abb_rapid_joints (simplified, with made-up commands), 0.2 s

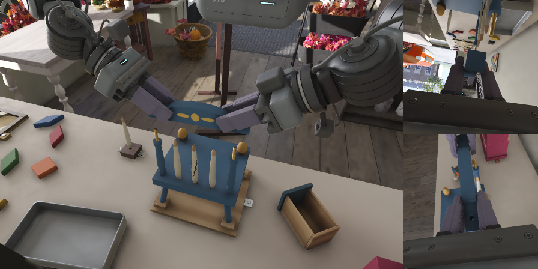R joints 107 49 -114 109 -22 30 -104, 490 -49 298, -1 82 -57, 100 1 0, 24. L joints 108 52 -114 110 -24 31 76, 488 66 306, 1 -82 -57, 100 1 0, 24. Torso joints 475. Base. Camera 830 139 587, -69 -25 -68, -33 94 -1
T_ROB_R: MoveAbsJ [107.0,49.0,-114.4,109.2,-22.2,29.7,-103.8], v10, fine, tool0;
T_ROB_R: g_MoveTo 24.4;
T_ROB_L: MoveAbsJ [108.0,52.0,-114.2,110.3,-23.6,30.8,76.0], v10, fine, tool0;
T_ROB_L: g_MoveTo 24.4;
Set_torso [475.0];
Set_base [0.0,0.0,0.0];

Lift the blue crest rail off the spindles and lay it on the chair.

T_ROB_R: MoveAbsJ [105.8,51.4,-115.1,113.9,-22.0,26.4,-104.8], v200, fine, tool0;
T_ROB_R: g_MoveTo 0.0;
T_ROB_L: MoveAbsJ [106.8,54.7,-114.8,115.0,-23.5,27.4,74.7], v200, fine, tool0;
T_ROB_L: g_MoveTo 0.0;
Set_base [0.0,0.1,0.0];
